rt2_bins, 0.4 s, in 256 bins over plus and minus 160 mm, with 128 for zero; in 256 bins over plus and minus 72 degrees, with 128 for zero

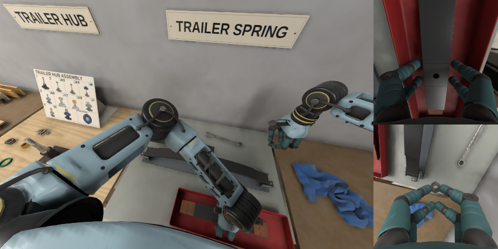R 472 -269 191, 0 0 -100, 96 28 0, 12, tips 18 -14 130, 19 14 130, -19 5 127, -19 -7 128. L 200 -106 26, 0 0 -100, -100 0 0, 55, tips 19 36 130, 19 -36 131, -19 -35 131, -19 35 131. Base. Camera 129 16 612, 63 15 -76, 23 -97 0

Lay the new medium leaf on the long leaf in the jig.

0 128 128 128 128 128 128 255 128 128 128 128 128 127 128 128 128 128 128 128 141 138 171 128 128 128 129 128 128 128 128 128 128 128 128 128 128 128 128 128 128 128
